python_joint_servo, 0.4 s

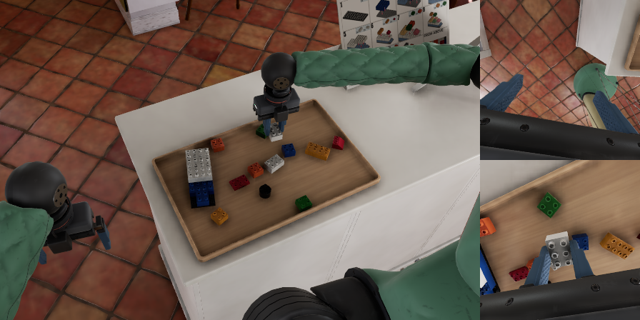R joints 77 24 -89 102 77 -88 75, 716 53 90, 0 -1 -100, 6 -100 1, 30. L joints -53 70 62 137 86 -103 29, 406 560 230, 0 0 -100, 0 -100 0, 110. Torso joints 811. Base. Camera -48 359 1033, 58 -16 -80, -26 -97 1
right.servo_j([1.349, 0.422, -1.558, 1.777, 1.349, -1.536, 1.302])
right.gripper.move(0.030)
left.servo_j([-0.931, 1.216, 1.074, 2.391, 1.503, -1.797, 0.512])
left.gripper.move(0.110)
torso.move(0.811)
base.move(0.000, 0.000, 0.000)

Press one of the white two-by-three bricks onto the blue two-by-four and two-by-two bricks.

right.servo_j([1.336, 0.282, -1.559, 1.769, 1.335, -1.556, 1.488])
right.gripper.move(0.020)
left.servo_j([-0.931, 1.217, 1.075, 2.392, 1.504, -1.797, 0.513])
